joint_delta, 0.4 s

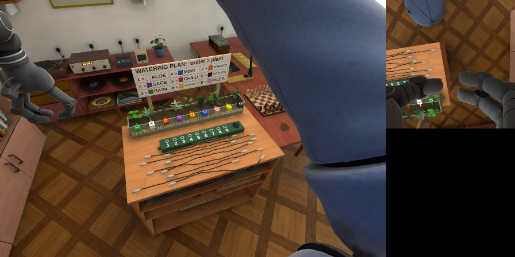R joints 121 -12 -100 88 -72 30 105, 593 355 544, -1 1 -100, 3 100 1, 22, tips 0 -23 159, 15 22 160, -15 22 160. Torso joints 904. Base. Camera 136 -11 920, 68 -10 -73, -14 -99 0

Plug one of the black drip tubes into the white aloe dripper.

R474536485497506485501499t500501500i500500500m500500500 B500500500
